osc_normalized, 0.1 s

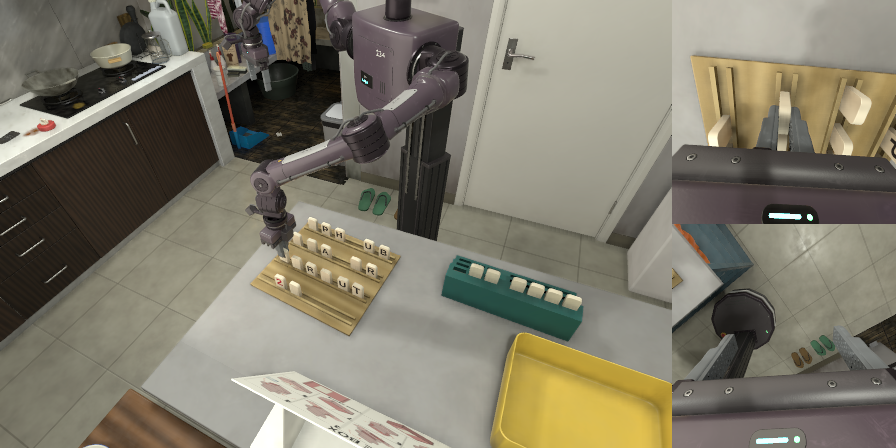R 354 -372 389, 0 0 -100, 0 -100 0, 110. L 569 99 64, 0 0 -100, -91 -42 0, 11. Base. Camera 826 894 943, -36 -63 -69, -83 55 -6

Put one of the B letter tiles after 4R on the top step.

[0.000, 0.000, 0.000, 0.000, 0.000, 0.000, -1.00, 0.000, 0.004, 0.071, 0.003, 0.000, 0.014, 1.00, 0.000, 0.000, 0.000]
